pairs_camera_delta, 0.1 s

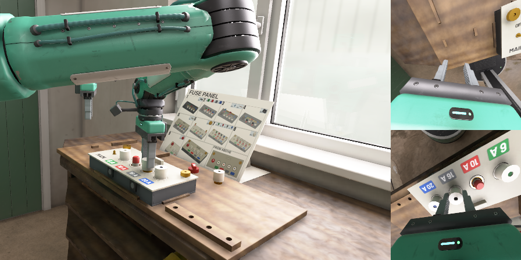R -133 88 835, -8 97 21, -46 -22 86, 33. L -393 -56 1097, -8 97 21, 24 22 -94, 40. Base. Camera 1145, 8 -97 -21

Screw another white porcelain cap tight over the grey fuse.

R: position x=+1 y=+2 z=+1 rotation rx=-2.4 ry=+27.3 rz=+5.7 grip=-33 | L: position x=+0 y=+0 z=+0 | base forward=+0 left=+0 turn_left=+0.0
